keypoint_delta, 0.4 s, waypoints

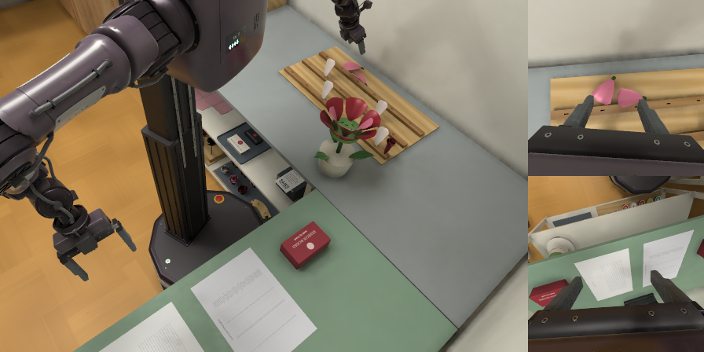R -292 862 367, 36 91 -22, 82 -19 54, 110. L 445 923 1339, 45 87 19, 46 -4 -89, 71. Base. Camera 1822, 6 81 59, 100 -8 0

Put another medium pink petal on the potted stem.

R500500501 L508533538513491511507493507 B500500500
